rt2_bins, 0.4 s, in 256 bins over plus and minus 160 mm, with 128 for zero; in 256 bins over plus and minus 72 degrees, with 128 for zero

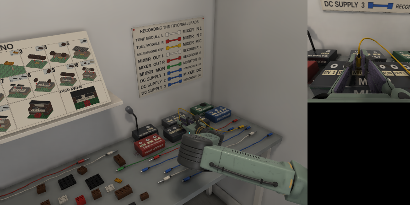R 902 -214 74, 97 -22 -8, -22 -98 2, 13. Base. Camera 226 595 706, 66 -61 -43, -70 -71 -8

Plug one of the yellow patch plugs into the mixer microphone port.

0 128 128 121 128 130 128 239 128 128 128
